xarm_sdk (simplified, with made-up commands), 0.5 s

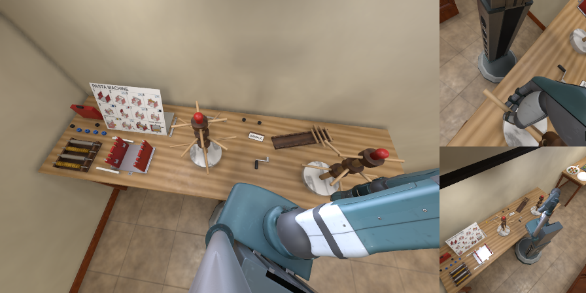R 297 -271 1014, 16 -58 -80, -22 77 -60, 7, tips 15 35 124, 23 57 126, 6 57 126. Base. Camera -5 200 1737, 38 19 -90, 45 -89 0
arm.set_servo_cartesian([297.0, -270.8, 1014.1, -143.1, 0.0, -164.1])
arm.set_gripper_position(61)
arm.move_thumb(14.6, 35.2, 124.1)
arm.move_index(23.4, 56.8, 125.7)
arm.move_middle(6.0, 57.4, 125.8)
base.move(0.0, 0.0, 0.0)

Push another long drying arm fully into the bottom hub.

arm.set_servo_cartesian([302.6, -269.3, 1014.1, -142.5, 0.1, -164.1])
arm.set_gripper_position(0)
arm.move_thumb(15.6, 45.0, 121.1)
arm.move_index(22.2, 50.7, 123.8)
arm.move_middle(6.0, 52.2, 123.5)
